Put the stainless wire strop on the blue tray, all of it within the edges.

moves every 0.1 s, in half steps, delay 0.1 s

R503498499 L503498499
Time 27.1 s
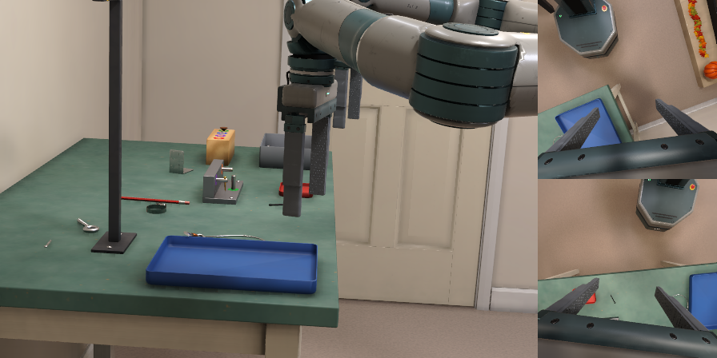C513 R541577714500600500470500405128e619520745 L514584565500600500470500404128e552526489

B504503500
B512511500
B524522500
B534531500
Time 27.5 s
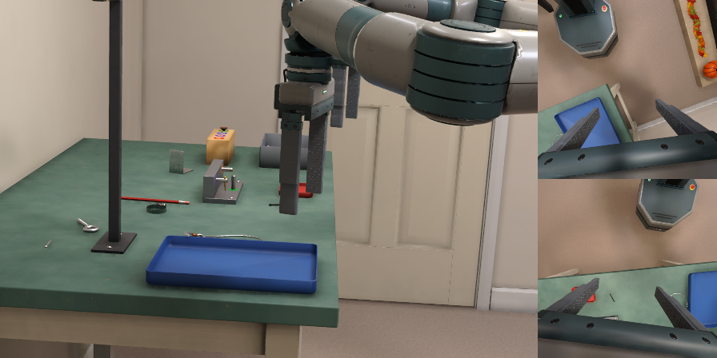C513 R538577713500600499470499405128e617520744 L512583564500600500470500404128e550526488

B541537500
B542538500
L504496500 B539535500
B531527500
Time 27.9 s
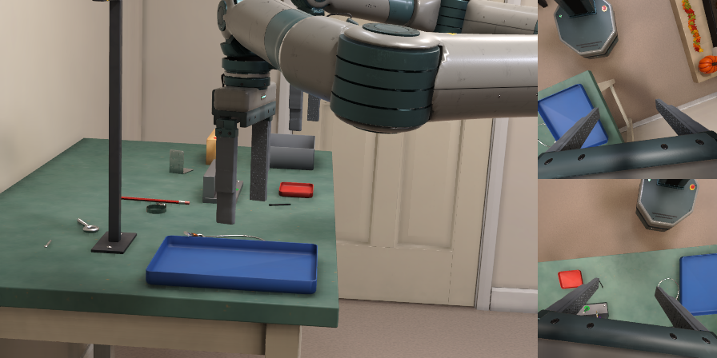C513 R513577701501600500470500405128e593520733 L487584552501600500470500404128e526526477

R511494504 B519517500
hold
hold
hold
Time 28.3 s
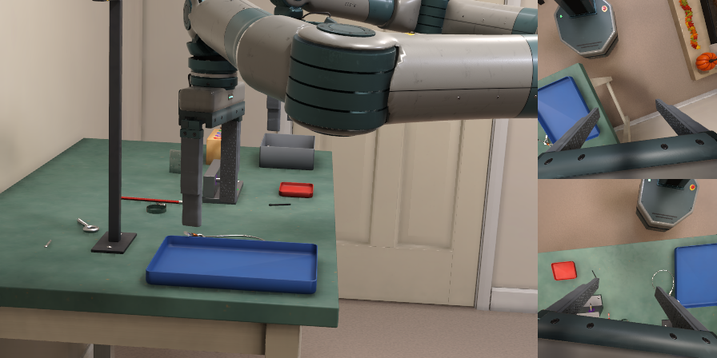C513 R508577699501600500470500405128e588520730 L482584550501600500470500404128e520526474

hold
hold
hold
hold
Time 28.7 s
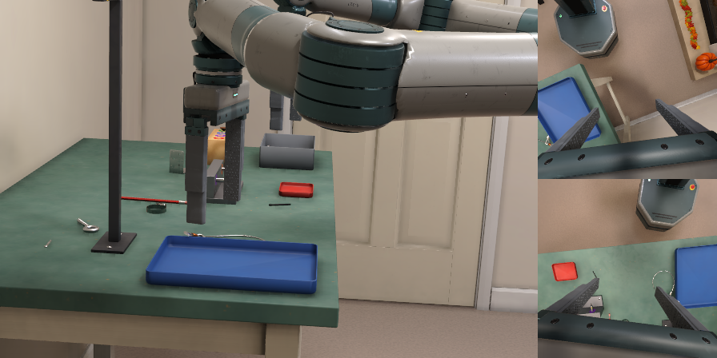C513 R508577699501600500470500405128e587520730 L482584550500600500470500404128e520526474

hold
hold
hold
hold
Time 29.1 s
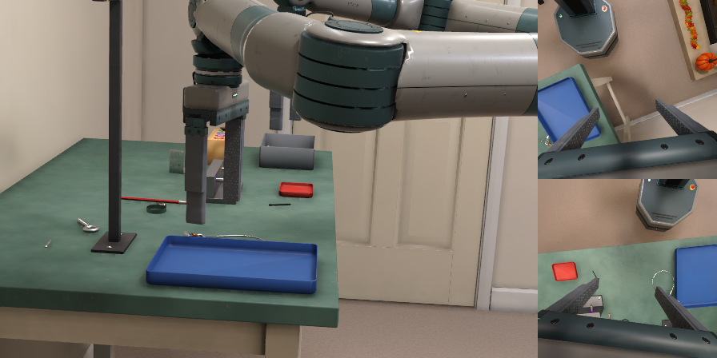C513 R509577699500600500470500405128e587520730 L482583550500600500470500404128e520526474

hold
hold
R500514485500512500487
R496534471500526500460
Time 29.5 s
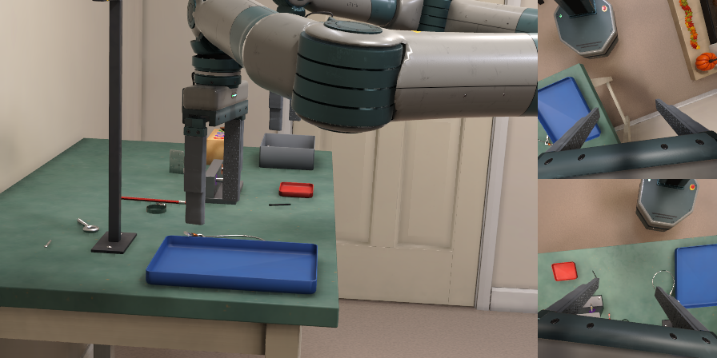C513 R509577699500600500469500405119e587520730 L482584550500600500470500404128e520526474

R491562447500544500500
R485584428500560500470
R483602412499572502500
R481612405499580502475
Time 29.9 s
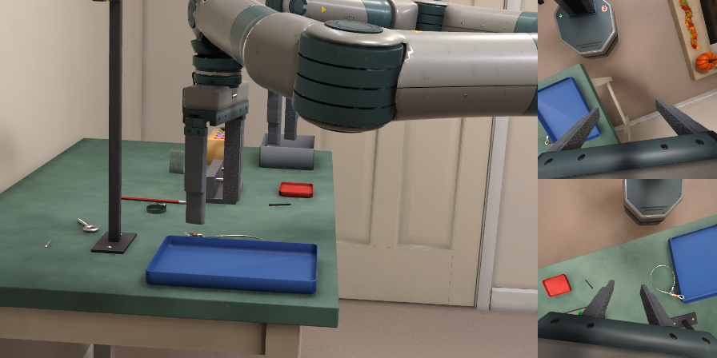C513 R506589690501600500444500417059e583526727 L482584550500600500470500404128e520526474

R481616400499584502500
R480616402499584502500
R482612403499582502500
R484604410499576502500
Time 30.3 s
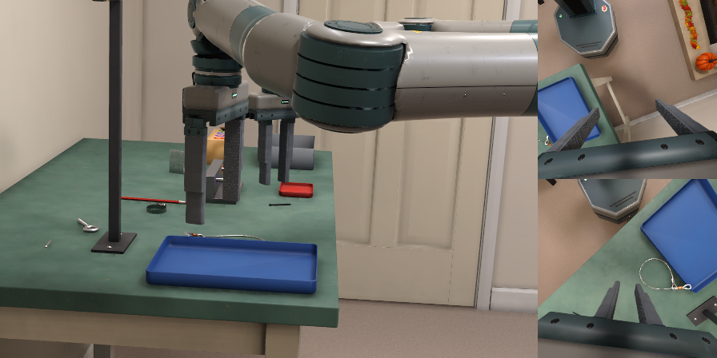C513 R503607674500600500414500449035e575536720 L482584550500600500470500404128e520526474

R487586424499558502500
R490566443499536502500
R495540464499518502500
hold
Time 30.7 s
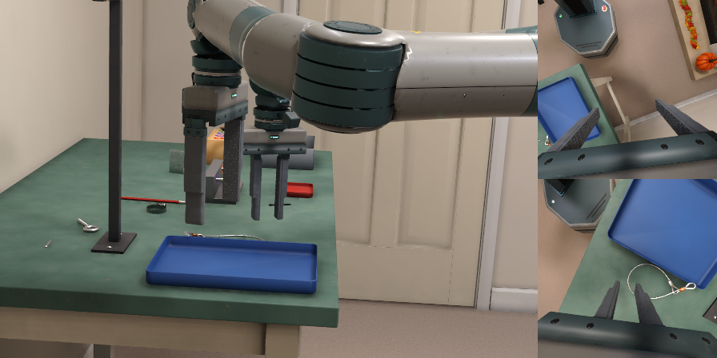C513 R501619664500600500404500473035e570543714 L482584550500600500470500404128e520526474

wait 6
R504496501
hold
hold
hold
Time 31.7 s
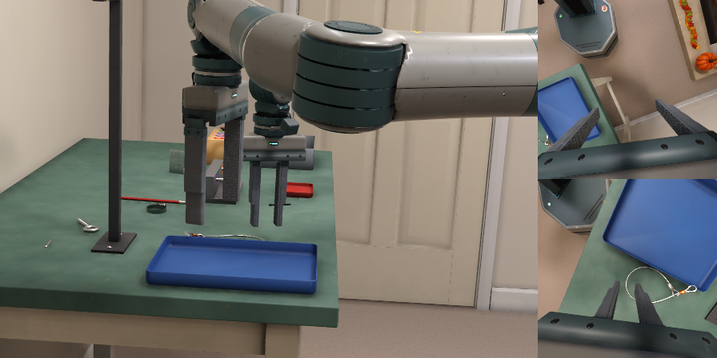C513 R501620663500600500404500474035e570544713 L482584550500600500470500404128e520526474

hold
R504512501500500500496
R504528501500500500491
R504544501
R504548501
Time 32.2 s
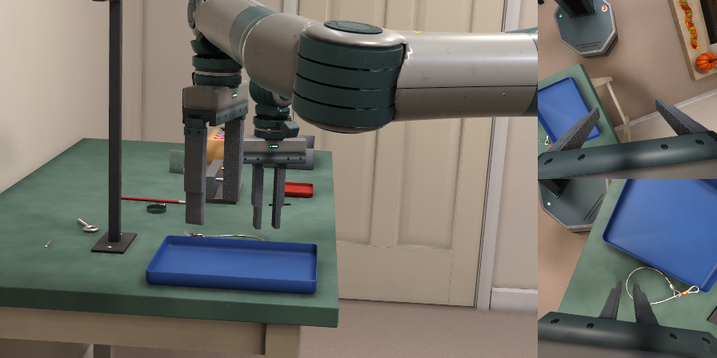C513 R501623663500600500404500474026e570546713 L482584550500600500470500404128e520526474

R503542503
R504532501
R504520501
hold
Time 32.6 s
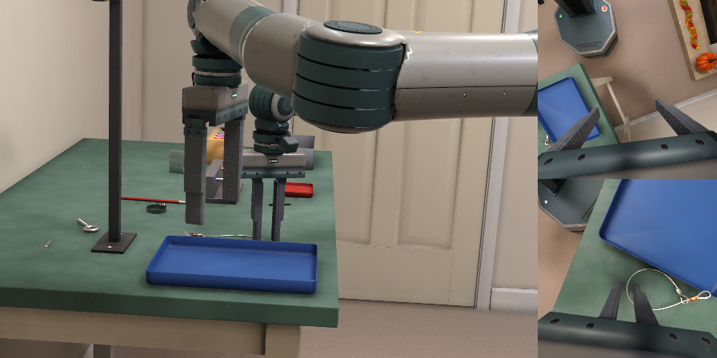C513 R501629664500600500404500474026e570548713 L482584550500600500470500404128e520526474

hold
R502504501500500500475
hold
hold
